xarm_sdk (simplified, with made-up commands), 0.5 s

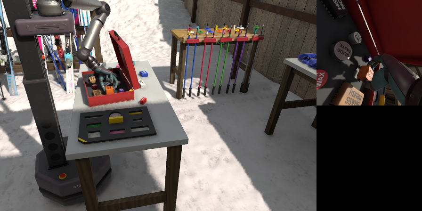R 288 -162 839, -1 -50 -87, 100 -2 0, 37, tips 15 20 124, 24 72 126, 6 72 125, -11 42 56, -22 42 51. Base. Camera 83 -1382 1471, 34 78 -52, 92 -38 3
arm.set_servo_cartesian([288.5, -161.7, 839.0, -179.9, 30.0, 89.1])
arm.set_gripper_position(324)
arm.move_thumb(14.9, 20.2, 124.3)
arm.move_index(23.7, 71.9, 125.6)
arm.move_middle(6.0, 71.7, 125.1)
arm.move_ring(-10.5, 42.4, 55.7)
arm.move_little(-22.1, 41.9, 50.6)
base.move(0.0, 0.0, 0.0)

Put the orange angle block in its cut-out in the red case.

arm.set_servo_cartesian([288.5, -161.0, 832.2, -180.4, 30.1, 89.3])
arm.set_gripper_position(194)
arm.move_thumb(16.2, 40.9, 119.3)
arm.move_index(22.4, 60.4, 122.6)
arm.move_middle(6.1, 61.0, 121.3)
arm.move_ring(-10.7, 42.6, 55.6)
arm.move_little(-21.7, 41.9, 50.4)
base.move(-0.1, 0.1, 0.0)
